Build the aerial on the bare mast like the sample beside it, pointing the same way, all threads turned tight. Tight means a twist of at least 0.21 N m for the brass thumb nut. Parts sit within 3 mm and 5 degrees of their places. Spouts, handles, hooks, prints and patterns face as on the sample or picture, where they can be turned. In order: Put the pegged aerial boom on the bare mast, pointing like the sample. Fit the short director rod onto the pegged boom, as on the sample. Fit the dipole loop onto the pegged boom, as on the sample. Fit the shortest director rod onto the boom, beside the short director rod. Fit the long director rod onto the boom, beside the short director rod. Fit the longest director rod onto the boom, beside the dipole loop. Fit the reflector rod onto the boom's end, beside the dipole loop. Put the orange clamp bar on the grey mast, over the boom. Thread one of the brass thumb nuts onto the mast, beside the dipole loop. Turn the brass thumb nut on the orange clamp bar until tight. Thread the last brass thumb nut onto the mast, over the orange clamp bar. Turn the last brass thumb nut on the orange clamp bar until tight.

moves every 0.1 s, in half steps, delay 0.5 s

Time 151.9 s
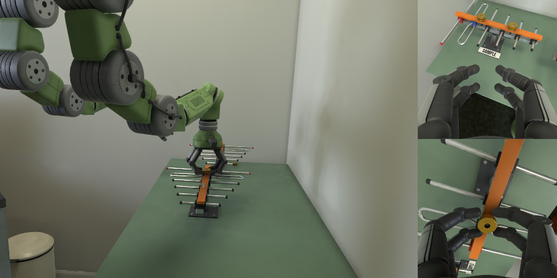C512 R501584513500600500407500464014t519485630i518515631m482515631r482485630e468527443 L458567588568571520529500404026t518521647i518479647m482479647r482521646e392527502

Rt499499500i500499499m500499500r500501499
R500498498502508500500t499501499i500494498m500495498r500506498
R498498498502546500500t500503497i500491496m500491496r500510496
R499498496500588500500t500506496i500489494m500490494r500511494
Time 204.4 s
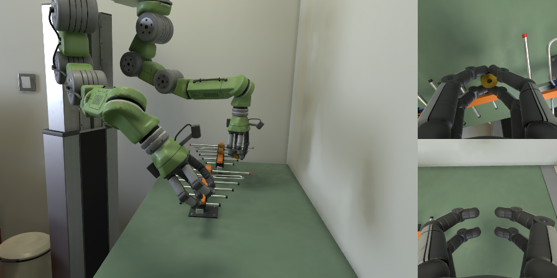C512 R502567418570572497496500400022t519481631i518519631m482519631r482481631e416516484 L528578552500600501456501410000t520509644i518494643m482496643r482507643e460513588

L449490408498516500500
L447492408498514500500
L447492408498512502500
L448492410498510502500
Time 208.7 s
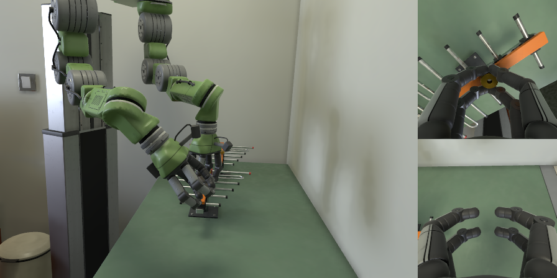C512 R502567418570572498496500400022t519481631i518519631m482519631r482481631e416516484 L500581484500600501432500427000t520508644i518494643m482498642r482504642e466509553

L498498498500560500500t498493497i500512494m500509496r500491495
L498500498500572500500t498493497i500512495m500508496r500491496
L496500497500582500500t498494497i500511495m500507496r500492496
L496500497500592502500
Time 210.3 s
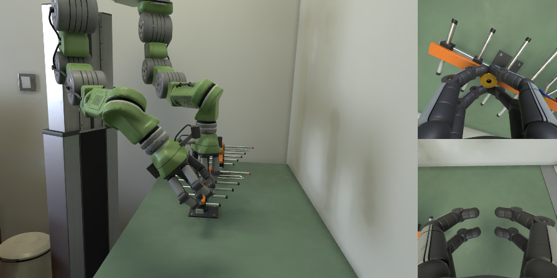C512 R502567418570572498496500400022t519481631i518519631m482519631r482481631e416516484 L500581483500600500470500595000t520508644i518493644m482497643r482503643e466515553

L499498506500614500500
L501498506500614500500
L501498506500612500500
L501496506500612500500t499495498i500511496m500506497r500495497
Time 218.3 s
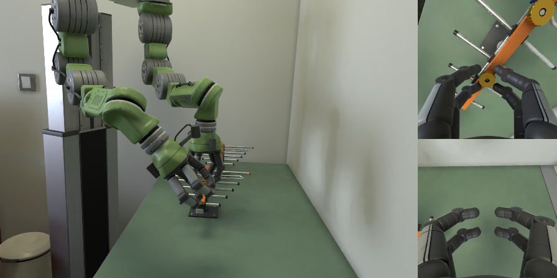C512 R502567418570572498496500400022t519481631i518519631m482519631r482481631e416516484 L499580483500600500580500560020t518518647i518482647m482482647r482518647e466516553

L500498502498388500500
L500498502500388500500
L498498502500390500500
L500498502500390500500t500496500i500504500m500503500r500497500
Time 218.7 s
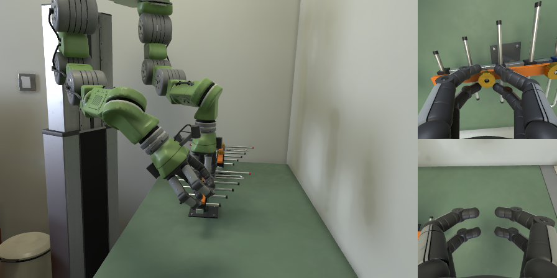C512 R502567418570572498496500400022t519481631i518519631m482519631r482481631e416516484 L499580483500600501510499600020t518518647i518482647m482482647r482518647e466513553

L499498504500388498500t500494500i500506500m500505500r500494500
L499498504500388498500t500494500i500506500m500505500
L497498504498388500500t500494500i500506500m500505500r500494500
L499498504498396500500t500494500i500506500m500505500r500494500
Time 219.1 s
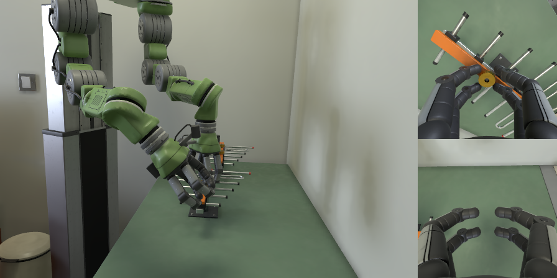C512 R502567418570572498496500400022t519481631i518519631m482519631r482481631e416516484 L499580483500600501432499574020t518518647i518482647m482482647r482518647e466509553

L499500504500436500500t500494500i500500499m500505500r500494500
Lt500499499i500499499m500500499r500494499
L499500504500496500500t500495498i500506498m500505498r500495498
Lt500491496i500514495m500511495r500490495
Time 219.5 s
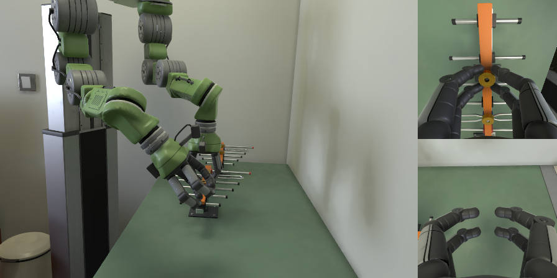C512 R502567418570572498496500400022t519481631i518519631m482519631r482481631e416516484 L499580483500600501400500500009t518512647i518487647m482486647r482513647e466505552

L499498504t500487494i500519492m500517493r500485492
L499498504500508500500t500487494i500519492m500517493r500484492
L497498504500546500500i500517492m500516493
L497496504500588500500t499492496i500514494m500512495r500487494
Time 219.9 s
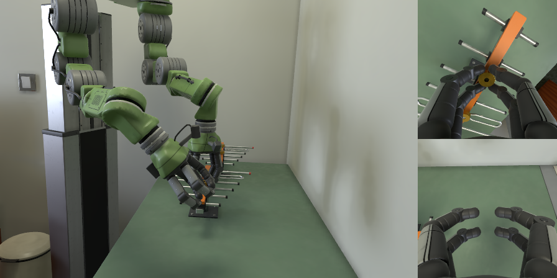C512 R502567418570572498496500400022t519481631i518519631m482519631r482481631e416516484 L499580483500600500408500462005t519509647i518488647m482488647r482509647e466503552

L497496504500608500500t498493497i500512495m500510496r500489495
L497496504500612500500t498492496i500515493m500512494r500486493
L497498504500614500500t499491495i500516492m500514493r500485492
L497498504500614500500t499490495i500517492m500515493r500484492
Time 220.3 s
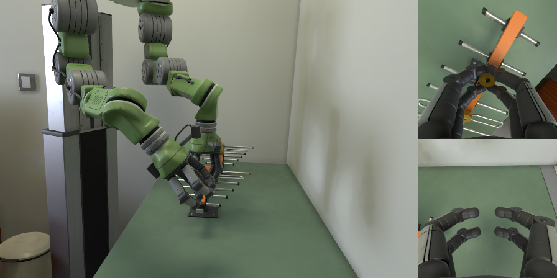C512 R502567418570572498496500400022t519481631i518519631m482519631r482481631e416516484 L499581483500600500406500467000t520505646i518492646m482492646r482507646e466503552

L497496504500612502500
L497496504500612502500
L497496504500612500500
L497496504500614500500
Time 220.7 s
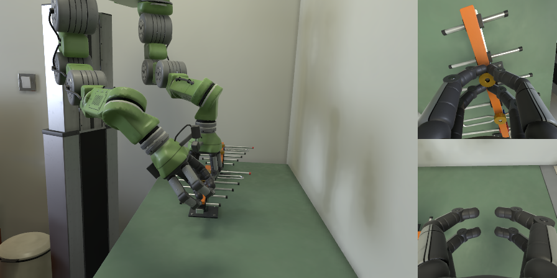C512 R502567418570572498496500400022t519481631i518519631m482519631r482481631e416516485 L499581483500600501410500544000t520505646i518492646m482492646r482507646e466506552

L497496504500614500500
L497496504500612500500
L497496504500612500500
L497496504500612500500
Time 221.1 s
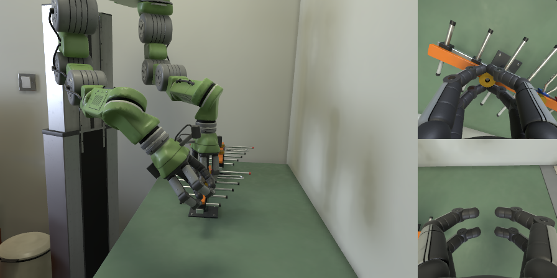C512 R502567418570572498496500400022t519481631i518519631m482519631r482481631e416516485 L499581483500600500472500596000t520504646i518492646m482492646r482507646e466509553

L497496504500614500500
L497496504500614500500
L499496504500614500500
L499496504500612500500
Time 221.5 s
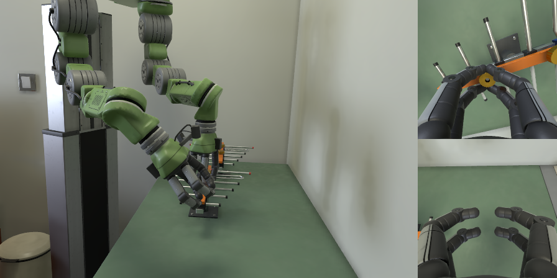C512 R502567418570572498496500400022t519481631i518519631m482519631r482481631e416516485 L499581483500600500552500585000t520504646i518492646m482492646r482507646e466512553

L499496504500612500500i500516492
L499496504500612500500
L500496502500612500500t499499499i500510495m500508496r500490495
L500496502500612500500t499509501i500498498m500497499r500501498
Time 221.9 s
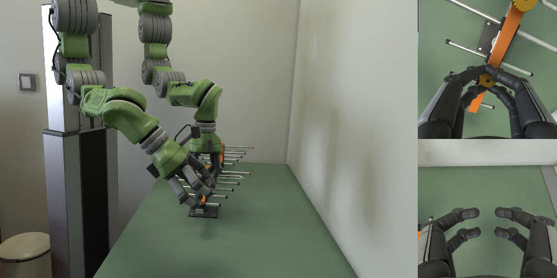C512 R502567418570572498496500400022t519481631i518519631m482519631r482481631e416516485 L499581483500600500598500518000t520501644i518494646m482493646r482507646e466515553

L500496502500612500500t499516502i500489500m500490501r500509500
L500494500500596500500t499517503i500487501m500489501r500510501
L498496502500520500500t498514502i500489501m500490501r500509501
L497500504500436500500t499504501i500496501m500496501r500504501
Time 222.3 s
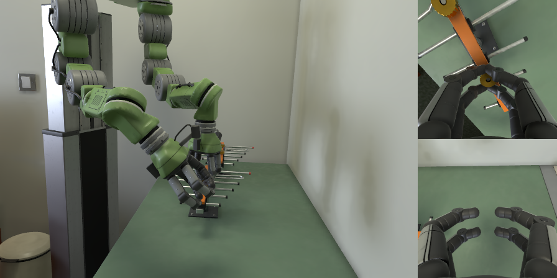C512 R502567418570572498496500400022t519481631i518519631m482519631r482481631e416516485 L499581483500600500580500440000t520501644i518493646m482493646r482507646e466518553

L499500504500396500500t499500500m500499500r500501500
L499498504500388500500t500498500i500501500m500501500r500499500
L499498504500388500500
L499500504500388498500t500499500
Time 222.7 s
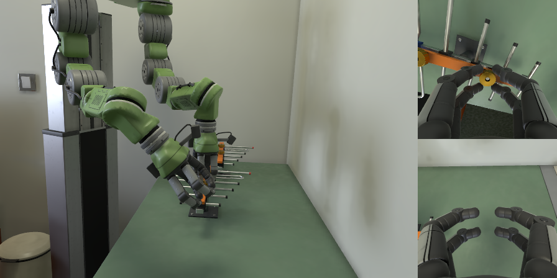C512 R502567418570572498496500400022t519481631i518519631m482519631r482481631e416516484 L499580483500600501521501402018t519517646i518484646m482484646r482516646e466520553

L500500502500388498500
L498498502500388500500
L500498502498388500500
L499498504500388498500
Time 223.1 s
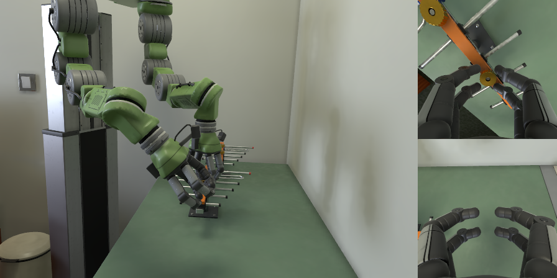C512 R502567418570572498496500400022t519481631i518519631m482519631r482481631e416516484 L499580483500600501582501443022t518519647i518481647m482481647r482519647e466517553

L499498504500388500500
L500498502500388500500
L500498502500388500500
L498498502498390498500
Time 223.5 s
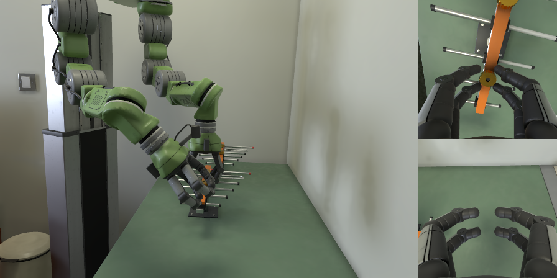C512 R502567418570572498496500400022t519481631i518519631m482519631r482481631e416516484 L499580483500600500597500522021t518518647i518481647m482482647r482518647e466514553

L497498504498390500500
L499498504500388500500
L500498502500388500500
L500498502500390500500
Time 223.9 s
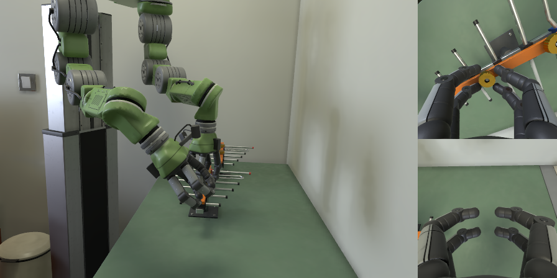C512 R502567418570572498496500400022t519481631i518519631m482519631r482481631e416516484 L499580483500600501549499587021t518518647i518481647m482482647r482518647e466511553

L500498502500388500500
L499498504500388498500t500497500i500503500m500503500r500497500
L499498504500388498500t500495500i500505500m500505500r500495500
L497498504498390500500t500495500i500505500m500505500r500495500
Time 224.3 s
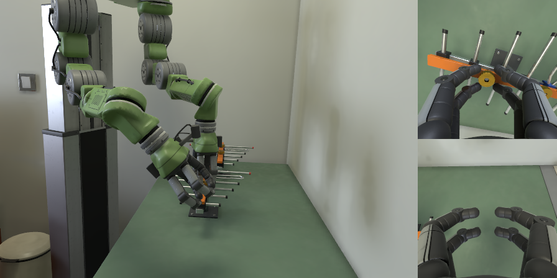C512 R502567418570572498496500400022t519481631i518519631m482519631r482481631e416516484 L499580484500600501468499595021t518518647i518481647m482482647r482518647e466507553

L498500502498390500500t500495500i500505500m500505500r500494500
L500500502500396500500t500495500i500505500m500505500r500494500
L499498504500434500500t500495500i500500499m500501500r500494500
L499498504t500500499i500499500r500494500
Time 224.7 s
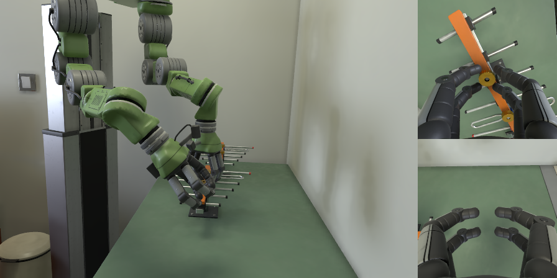C512 R502567418570572498496500400022t519481631i518519631m482519631r482481631e416516484 L499580483500600501408500540018t518516647i518483647m482483647r482517647e466503552

Lt500497498i500505498m500505498r500495498
Lt500493496i500512496m500512495r500491495
L499498504500500500500t500491497i500513495m500513495r500490494
Lm500510496
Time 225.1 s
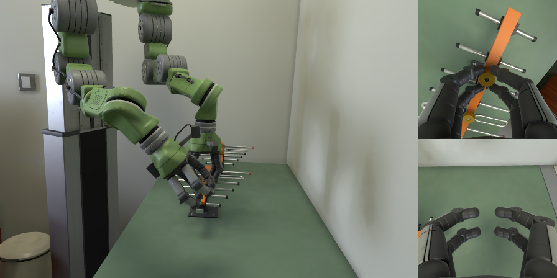C512 R502567418570572498496500400022t519481631i518519631m482519631r482481631e416516484 L499580483500600500406500465006t518511647i518488647m482488647r482510647e466501551

L500498502500524500500m500508497
L498498502500570500500
L497496504500602500500m500509496r500490495
L499496504500610500500
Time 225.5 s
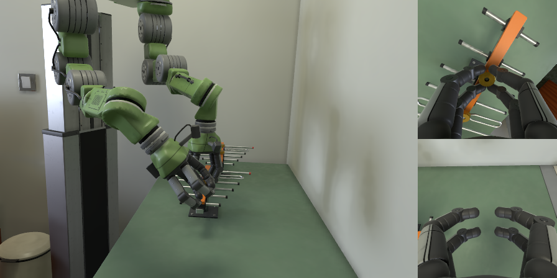C512 R502567418570572498496500400022t519481631i518519631m482519631r482481631e416516484 L499580483500600500408500462003t519509646i518490646m482491646r482507646e466501552

L500498502500610500500t499493496i500513494m500512494r500488494
L498498502500612500500t499491496i500515494m500513494r500486494
L497496504500612502500i500516493m500513494r500485493
L498496502500612502500t499491496
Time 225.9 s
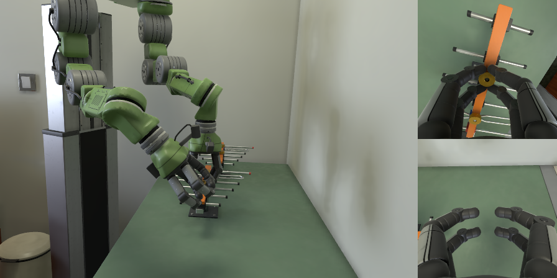C512 R502567418570572498496500400022t519481631i518519631m482519631r482481631e416516485 L499580483500600500400500494001t519507646i518490646m482492646r482507646e466502552

L498496502500612500500r500486493
L498496502500612500500
L498496502500612500500
L497496504500612500500
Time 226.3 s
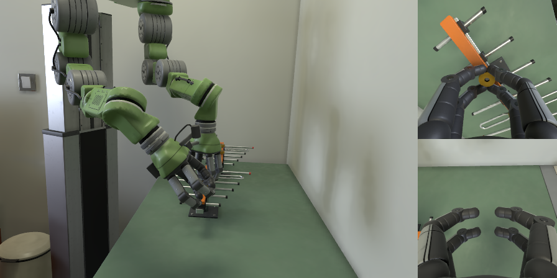C512 R502567418570572498496500400022t519481631i518519631m482519631r482481631e416516485 L499581483500600501428500570000t519507645i518490646m482492645r482507646e466505552

L497496504500612500500
L495496503500612502500
L495496503500612502500
L497496504500612500500
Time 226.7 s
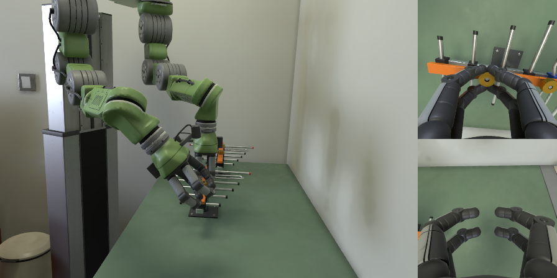C512 R502567418570572498496500400022t519481631i518519631m482519631r482481631e416516485 L499581483500600501503499600000t519507646i518491646m482492645r482507646e466508553

L497496504500612500500
L497496504500610500500
L497496504500612500500
L497496504500612500500
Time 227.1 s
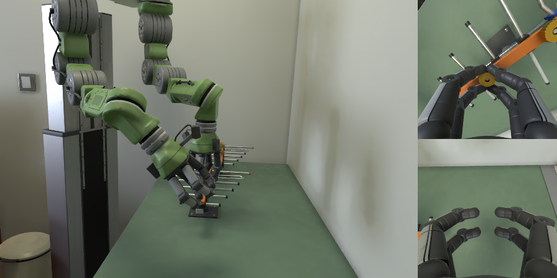C512 R502567418570572498496500400022t519481631i518519631m482519631r482481631e416516485 L499581483500600501576500565000t519507646i518491646m482493645r482507646e466511553

L497496504500612502500t499493496i500513494m500511495r500488494
L497496504500612502500t499500498i500504497m500502498r500497497
L497496504500612500500t499508500i500494500m500492500r500507500
L499496504498612500500t499510501i500491501m500489501r500510501
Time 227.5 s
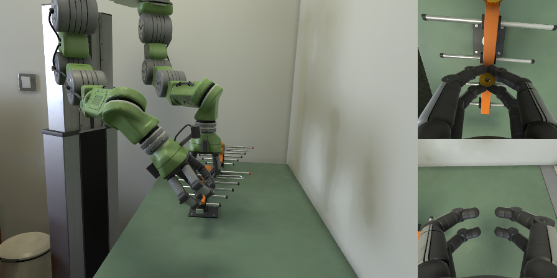C512 R502567418570572498496500400022t519481631i518519631m482519631r482481631e416516485 L499581483500600501599500488000t519507646i518491646m482493645r482507646e466514553

L499496504498562500500t499510501i500491501m500488502r500510501
L499498504500474500500t500506501m500493502r500506501
L500498502500410500500t500501500i500498500m500498500r500502500
L500500502500390500500t500499500
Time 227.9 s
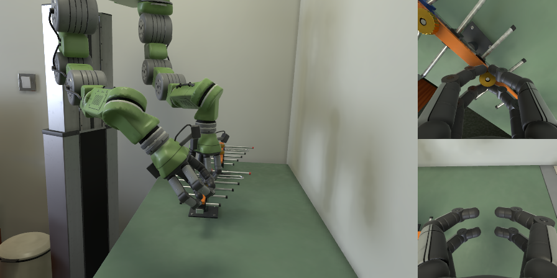C512 R502567418570572498496500400022t519481631i518519631m482519631r482481631e416516485 L499581483500600501557501418002t519509645i518491645m482493645r482509646e466517553

L499500504500388500500m500501500
L497498504500388500500
L497498504500388500500
L500498502500388498500
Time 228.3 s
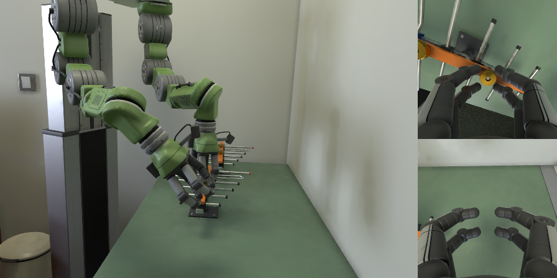C512 R502567418570572498496500400022t519481631i518519631m482519631r482481631e416516484 L499580483500600500552500414022t518520647i518481646m482481647r482519647e466517553

L500498502500388498500
L500498502500388500500
L499500504500388500500
L500498502498388500500
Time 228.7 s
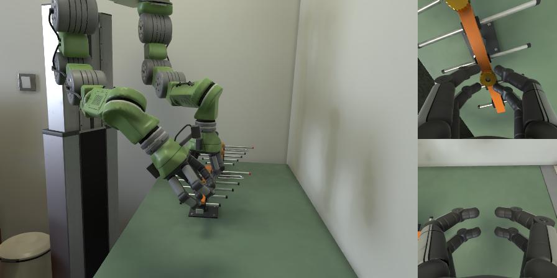C512 R502567418570572498496500400022t519481631i518519631m482519631r482481631e416516484 L499580483500600500596500471021t518518646i518481646m482482647r482518646e466515553

L500498502498390500500
L499498504500388500500
L499498504500388500500
L498498502500390500500
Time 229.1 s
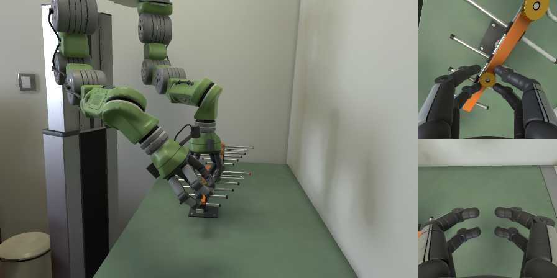C512 R502567418570572498496500400022t519481631i518519631m482519631r482481631e416516484 L499580483500600501586500552021t518518646i518481646m482482647r482518646e466512553

L498498502500390500500
L500498502500388500500
L499498504500388498500
L499498504500388498500
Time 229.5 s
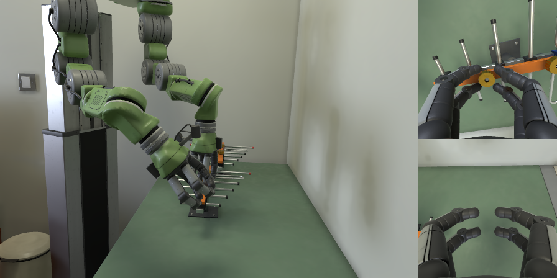C512 R502567418570572498496500400022t519481631i518519631m482519631r482481631e416516484 L499580483500600500519500598021t518518646i518481646m482482647r482518646e466508553

L497498504498388500500t500495500i500504500m500505500r500495500
L499498504498388500500
L500498502500388500500t500495500i500504500m500505500r500495500
L500500502500388500500t500495500i500505500m500505500r500495500
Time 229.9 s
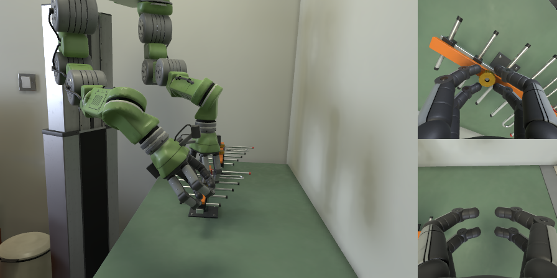C512 R502567418570572498496500400022t519481631i518519631m482519631r482481631e416516484 L499580483500600501441499581021t518518646i518481646m482482647r482518646e466504552

L500500502500414500500t500495500m500505500r500495500
L499498504500458500500t500495500i500502500m500506500r500495500
Lt500499500m500502499r500499500
Lt500495497i500507497m500508496r500494497
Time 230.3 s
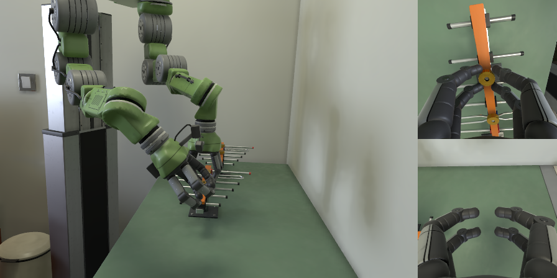C512 R502567418570572498496500400022t519481631i518519631m482519631r482481631e416516484 L499580483500600500401500510014t518514646i518485646m482486647r482515647e466501552

Lt500492496i500512495m500512494r500489495
hold
Re502498498 L497498504500508500500e500510500
L498496502500546500500
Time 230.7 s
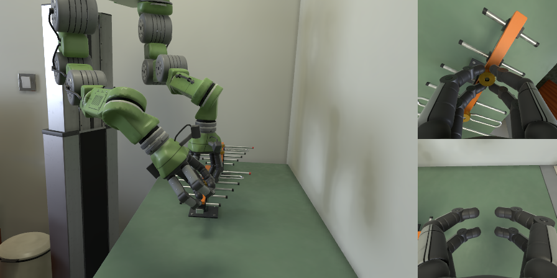C512 R502567418570572498496500400022t519481631i518519631m482519631r482481631e416516484 L499580483500600500408500461007t519511647i518488647m482489648r482510647e466501552

L498496502500588500500r500491496
L498496502500608500500
L497496504500612500500t499493497i500512495m500510495r500490495
L497496504500612500500t499492496i500513494m500512494r500488494
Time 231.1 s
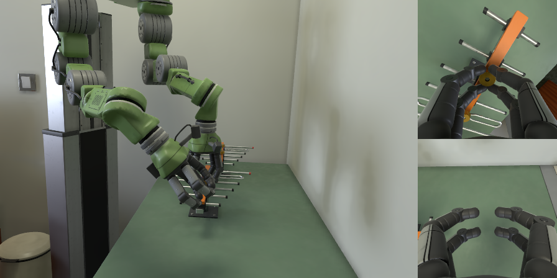C512 R502567418570572498496500400022t519481631i518519631m482519631r482481631e416515485 L499581483500600500407500463003t519508646i518490646m482493645r482508646e466502552

L498496502500610502500t499491495i500515493m500513493r500487493
L497496504500612502500t499492496m500513494
L497496504498614500500
L497496504500612500500
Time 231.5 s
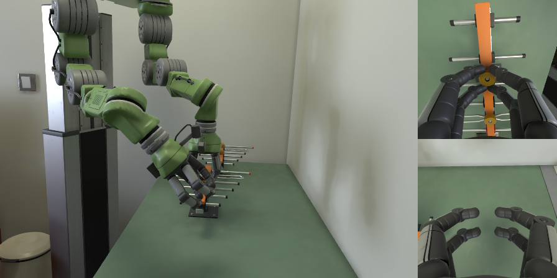C512 R502567418570572498496500400022t519481631i518519631m482519631r482481631e416515485 L499581483500600501403500525002t519508646i518490646m482493645r482508646e466504552

L497496504500610500500
L497496504500612500500
L497496504500612500500
L497496504500612500500
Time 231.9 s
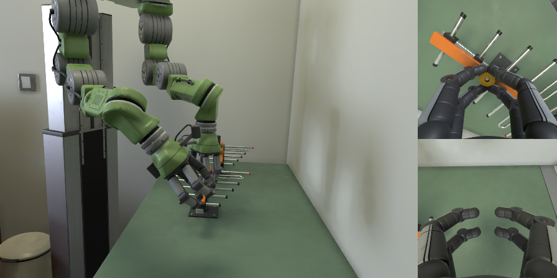C512 R502567418570572498496500400022t519481631i518519631m482519631r482481631e416515485 L499581483500600500453500588001t519506645i518490646m482494645r482507645e466507552

L497496504500612502500
L497496504502612500500
L497496504500610500500
L497496506500612500500
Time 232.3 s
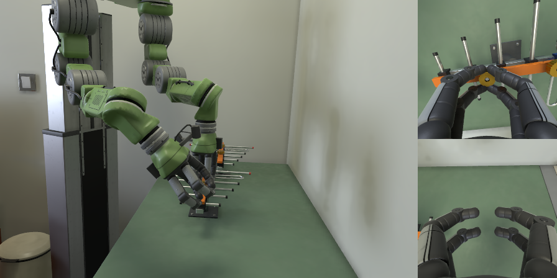C512 R502567418570572498496500400022t519481631i518519631m482519631r482481631e416515485 L499581483500600500534500594000t519506645i518490646m482494645r482507645e466511553

L497494506500612500500
L499496504500612500500
L499496504500612500500t499492496r500486494
L499494504500612500500t499496498i500509496m500506496r500492496
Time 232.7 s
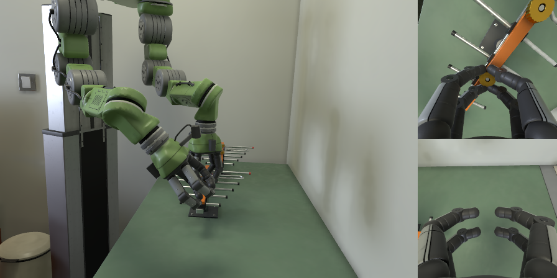C512 R502567418570572498496500400022t519481631i518519631m482519631r482481631e416515485 L499581483500600501592500538000t519507645i518491645m482494645r482507645e466513553

L499494504500610500500t499505500i500499499m500496500r500502499
L499494504500612500500t499510501i500492501m500488502r500509501
L500496502500596500500t499510501i500491501m500487502r500510501
L500496502500520500500t499509502i500492502m500488502r500509502
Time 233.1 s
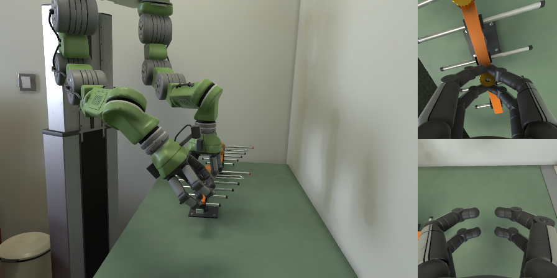C512 R502567418570572498496500400022t519481631i518519631m482519631r482481631e416515485 L499581483500600500590500457000t519507645i518491645m482495645r482508645e466516553

L499500504500438500500t500503501i500496501m500495501r500504501
L499500504500398500500i500499500m500499500
L500498502498390500500t500499500m500501500r500499500
L500498502498388500500
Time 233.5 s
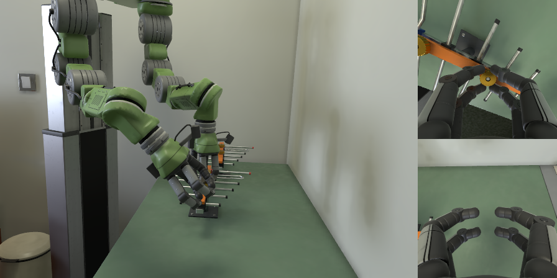C512 R502567418570572498496500400022t519481631i518519631m482519631r482481631e416515485 L499580483500600501530501405012t519514646i518486646m482488646r482513646e465519553

L497500504500388500500
L497500504500390500500
L499498504500390500500
L500498502500390500500
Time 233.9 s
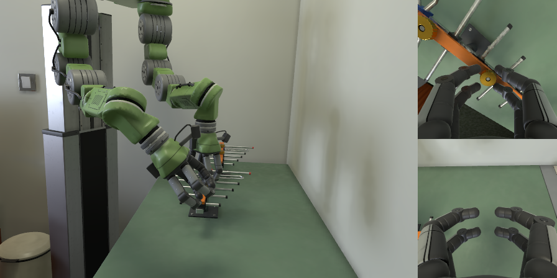C512 R502567418570572498496500400022t519481631i518519631m482519631r482481631e416515484 L499580483500600501568500426022t519519647i518481647m482481647r482519647e466518553

L500498502500388500500
L498498502500390500500
L499498504500390500500
L499498504500390498500
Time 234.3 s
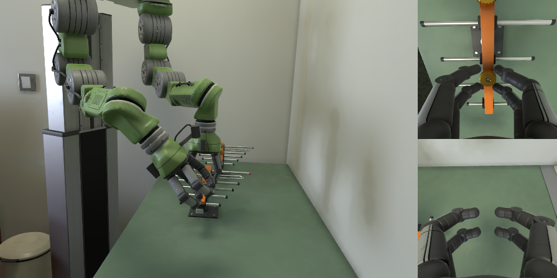C512 R502567418570572498496500400022t519481631i518519631m482519631r482481631e416515484 L499580483500600500600500500021t518519647i518482647m482482647r482518647e466515553

L499498504500390498500
L498498502500390500500
L500498502500390500500
L500498502500390500500
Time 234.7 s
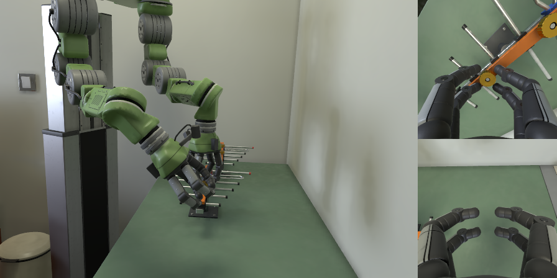C512 R502567418570572498496500400022t519481631i518519631m482519631r482481631e416515484 L499580483500600500568500574021t518519647i518482647m482482647r482518647e466511553

L500498502498390500500
L499498504498390500500
L499500504500390498500t500496500i500503500m500503500r500497500
L500498502500390498500t500494500i500505500m500505500r500495500
